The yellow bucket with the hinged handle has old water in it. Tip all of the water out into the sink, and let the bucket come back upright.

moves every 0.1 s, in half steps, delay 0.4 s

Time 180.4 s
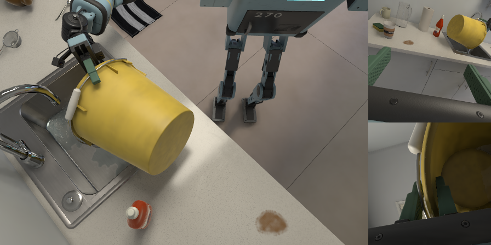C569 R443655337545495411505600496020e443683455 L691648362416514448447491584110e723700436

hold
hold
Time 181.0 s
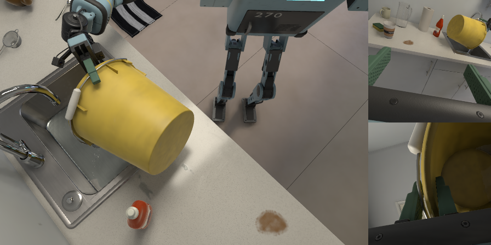C569 R443655337545495411505600497020e443683455 L691648362416514448447491584110e723700436

hold
hold
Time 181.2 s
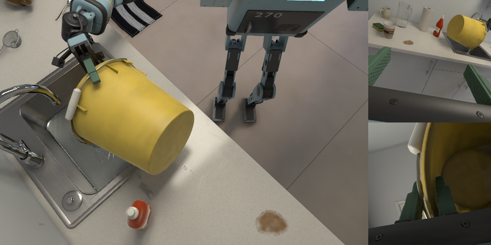C569 R443655337545495411505600497020e443683455 L691648362416514448447491584110e723700436

hold
hold
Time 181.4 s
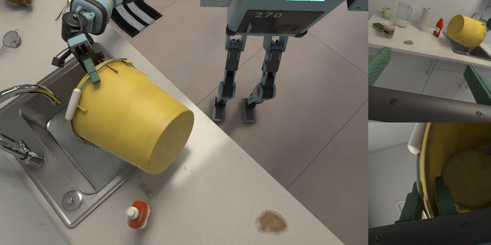C569 R443655337545495411505600497020e443683455 L691648362416514448447491584110e723700436

hold
hold
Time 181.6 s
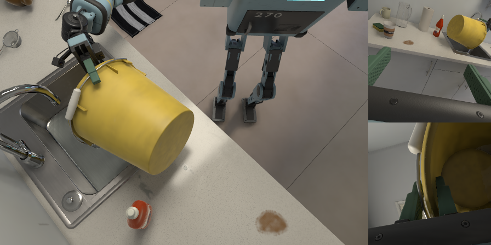C569 R443655337545495411505600497020e443683455 L691648362416514448447491584110e723700436

hold
hold
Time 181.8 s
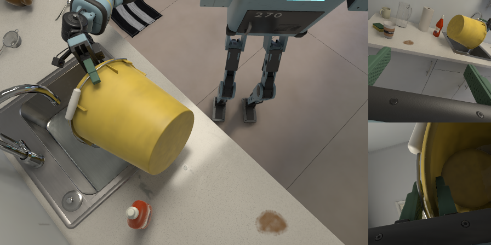C569 R443655337545495411505600497020e443683455 L691648362416514448447491584110e723700436

hold
hold
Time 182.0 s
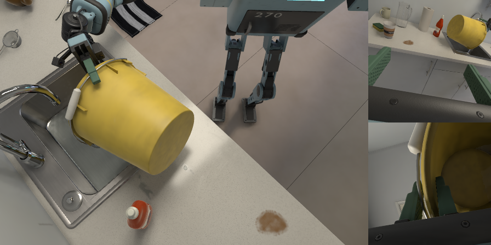C569 R443655337545495411505600497020e443683455 L691648362416514448447491584110e723700436

hold
hold
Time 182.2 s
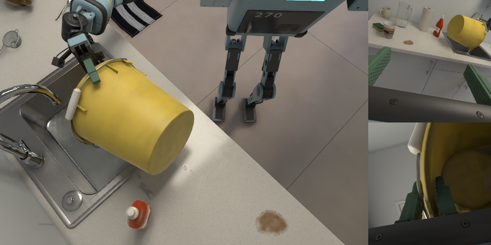C569 R443655337545495411505600497020e443683455 L691648362416514448447491584110e723700436

hold
hold
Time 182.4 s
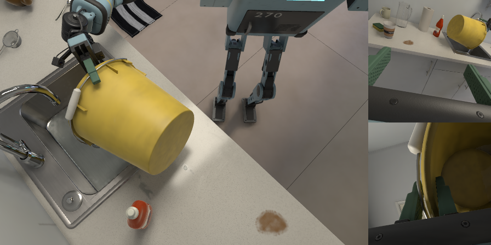C569 R443655337545495411505600497020e443683455 L691648362416514448447491584110e723700436

hold
hold
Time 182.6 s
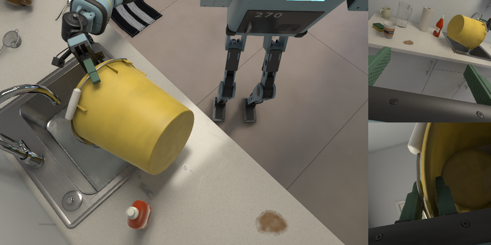C569 R443655337545495411505600497020e443683455 L691648362416514448447491584110e723700436

hold
hold
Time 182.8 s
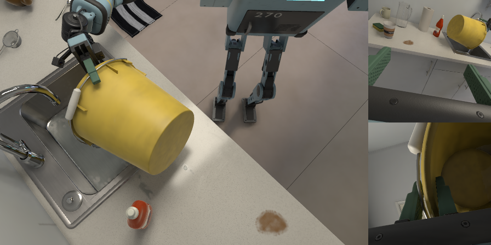C569 R443655337545495411505600497020e443683455 L691648362416514448447491584110e723700436

hold
hold
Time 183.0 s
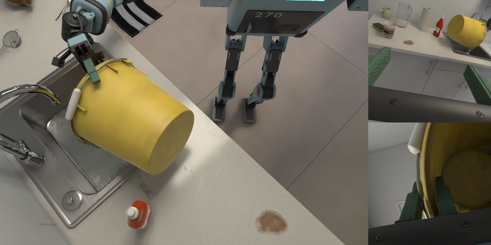C569 R443655337545495411505600497020e443683455 L691648362416514448447491584110e723700436

hold
hold
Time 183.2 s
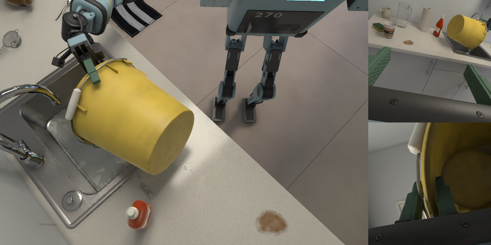C569 R443655337545495411505600497020e443683455 L691648362416514448447491584110e723700436

hold
hold
